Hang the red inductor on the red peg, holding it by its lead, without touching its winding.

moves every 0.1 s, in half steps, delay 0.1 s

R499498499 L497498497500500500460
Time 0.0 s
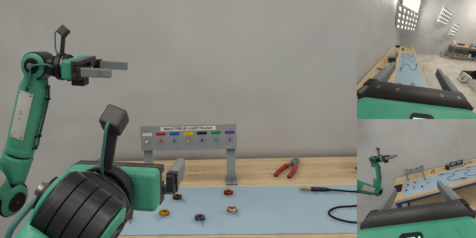C512 R488550415521507598598503479110e418604317 L466530545597507478478503403110e380612554

L504504496504502504460
L517516495508506512463
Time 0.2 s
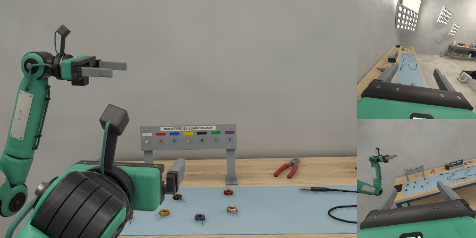C512 R488550415521507598598503479110e418604317 L466531545597508478477503403086e380612554

R496498498 L537534494514512525500
L559554490525516540500
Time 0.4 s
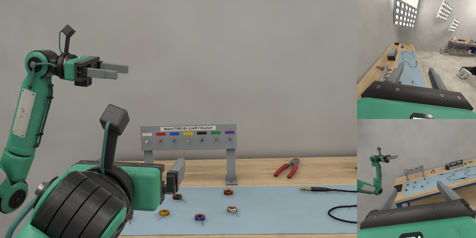C512 R488550415521507598598503479110e418604317 L469533545596514475474506404060e379611557

L574568490533520549500
L578574492535522552500
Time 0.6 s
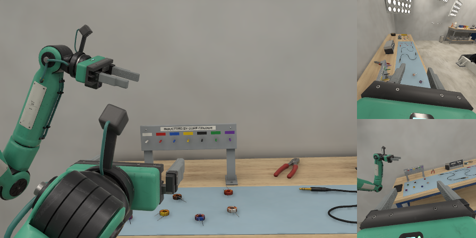C512 R488550415521507598598503479110e418604317 L479542544588538470464512408060e380598568

L574574493538522552500
L568570492538520549500
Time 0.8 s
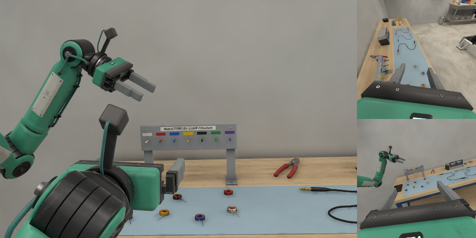C512 R488550415521507598598503479110e418604317 L486548543579553469456515412060e381591573

R497498497 L558560496533516540500
L538542501525512528500
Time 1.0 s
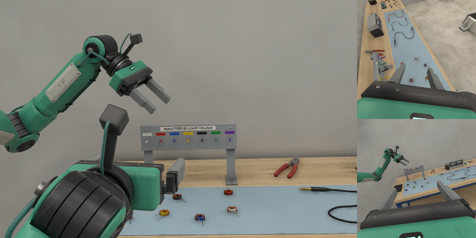C512 R488550415521507598598503479110e418604317 L493556542566570473447518417060e384575581

L525526501519510518500e522400521
L518522502515506514500
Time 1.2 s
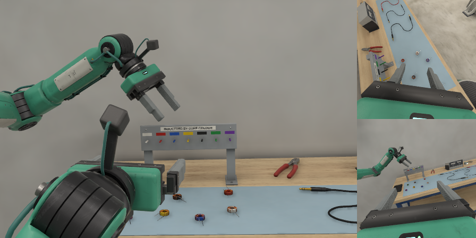C512 R488550415521507598598503479110e418604317 L498561543557579477441520422060e387556586

L520522504515506514500
L521522503515506514500
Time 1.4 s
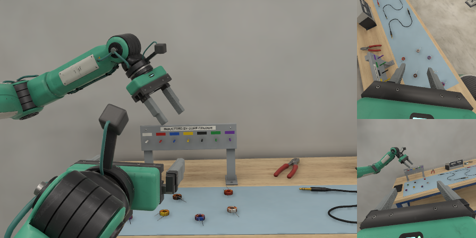C512 R488550415521507598598503479110e418604317 L500564544552583480438521424060e391552586

L528530502519508518500e583558466
L547552504531514529500e621570443
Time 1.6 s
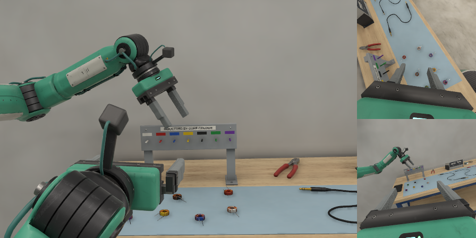C512 R488550415521507598598503479110e418604317 L503567544546587484434521428060e399558583

L563568508542520538500e640552428
L572576508549524542500
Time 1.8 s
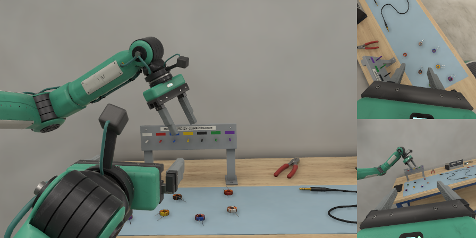C512 R488550415521507598598503479110e418604317 L508573545536593491428522434060e405561580

L567574512552526540500e614494433
L563574519553526538500e597480437
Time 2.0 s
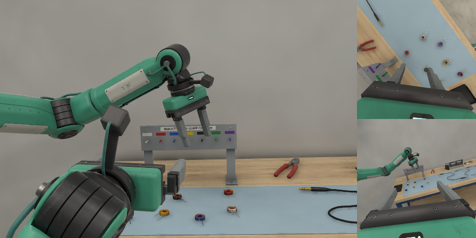C512 R489551415521507598598503479110e418604317 L516582546521598505419520445060e420564572

L558576529553526536500e587490433
L558580532553528536500e580488431
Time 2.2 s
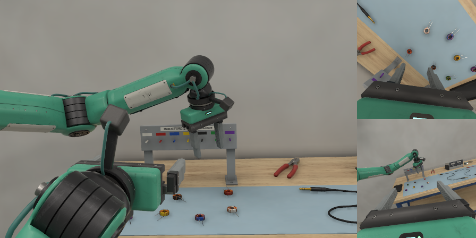C512 R488550415521507598598503479110e418604317 L522590549508597523412517457060e430562566

L555578534552528534500e574478433
L546566537549524531500e569476433
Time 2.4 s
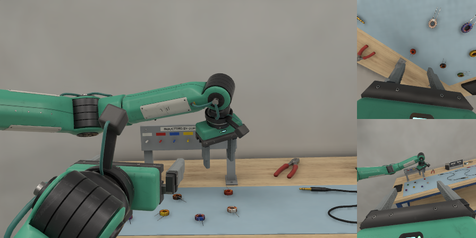C512 R488550415521507598598503479110e418604317 L529599552498591540406512469060e439561559

L535554533540518526500e557486435
L521534524527510518500e537496448
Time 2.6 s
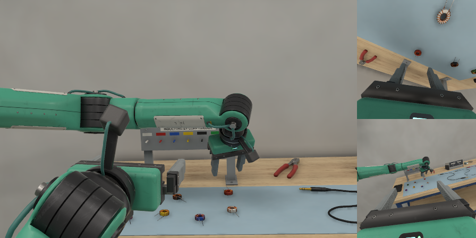C512 R488550415521507598598503479110e418604317 L533606557492583556402505479060e446558552

L511520515518506511500
hold
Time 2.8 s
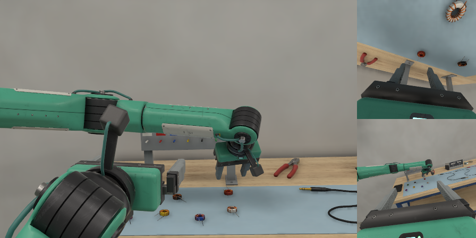C512 R488550415521507598598503479110e418604317 L535609559488577563402500482060e450557547

hold
L497500500
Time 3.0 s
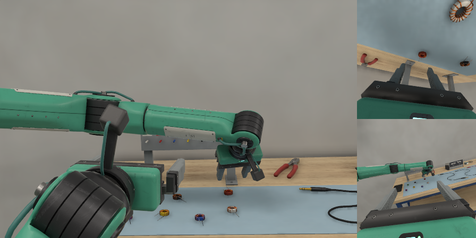C512 R488550415521507598598503479110e418604317 L536610559488575565402500482060e452557545

hold
hold
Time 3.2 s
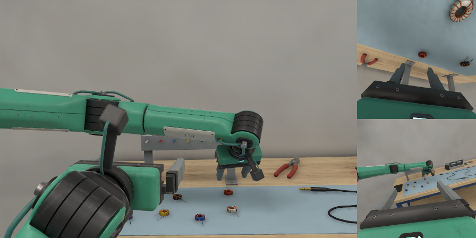C512 R488550415521507598598503479110e418604317 L536610560489576564402500483060e452558545

Le509482495
Le509466498
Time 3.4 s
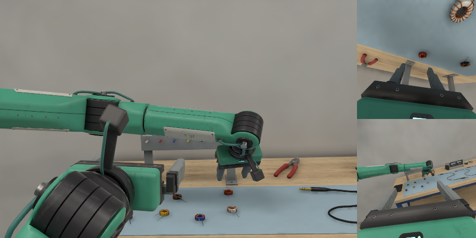C512 R488550415521507598598503479110e418604317 L536610559489576564401500483060e452556545

L497496500500500500500e510458496
Le510462493
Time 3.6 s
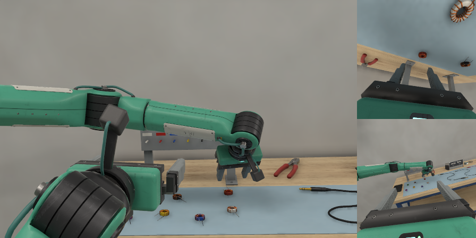C512 R488550415521507598598503479110e418604317 L536610560489575565401500483060e452552546

Le510462491
Le513464488
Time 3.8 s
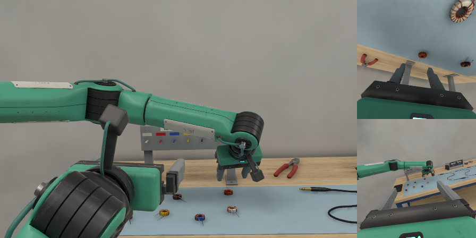C512 R488550415521507598598503479110e418604317 L536610560489575565401500483060e453547546

Le512464486
Le515466484
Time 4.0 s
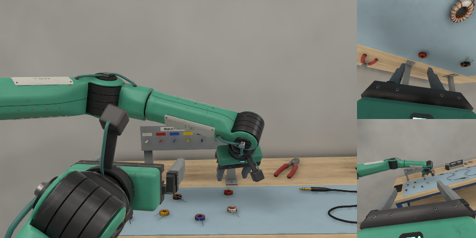C512 R488551415521507598598503479110e418604317 L536610560489575565402500483060e454545545

Le514466482
Le512464481
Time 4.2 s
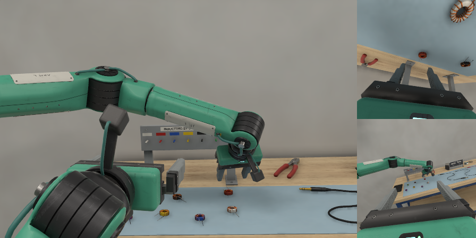C512 R488550415521507598598503479110e418604317 L536610560489575565402500483060e455541544

Re500496500 Le513468478
hold
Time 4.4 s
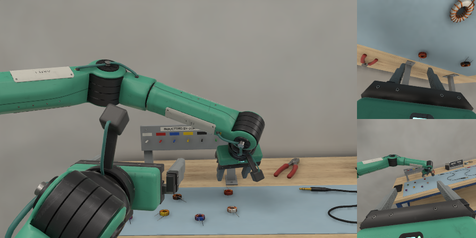C512 R488550415521507598598503479110e418604317 L536610560489576565401500483060e456537543

L496498498
hold
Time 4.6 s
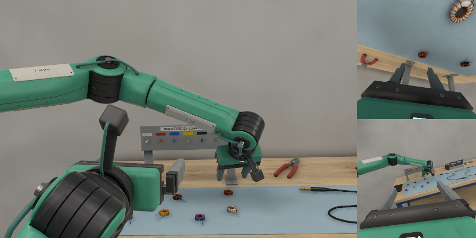C512 R488550415521507598598503479110e418604316 L536610559489576564402500483060e456535542

hold
hold
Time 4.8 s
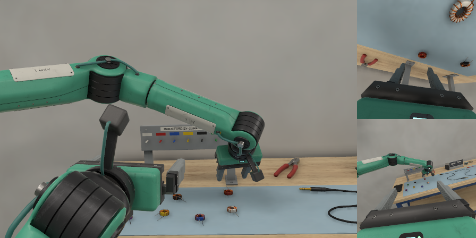C512 R488550415521507598598503479110e418604316 L536610560489576564402500483060e456535542

L494504505500500500466
L489514512
L486524520
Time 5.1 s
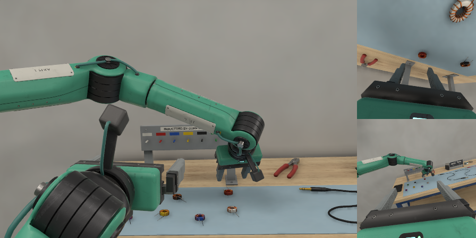C512 R488550415521507598598503479110e418603316 L536610560489576564402500483054e456535543

L486530526
L487528525
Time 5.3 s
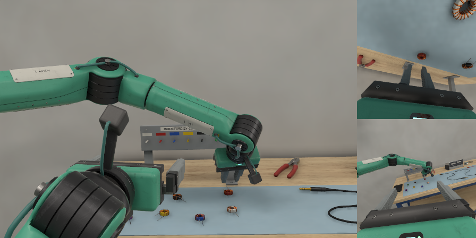C512 R488550415521507598598503479110e418603316 L534614563488576564402500483026e455537544

L490522519
L494514511
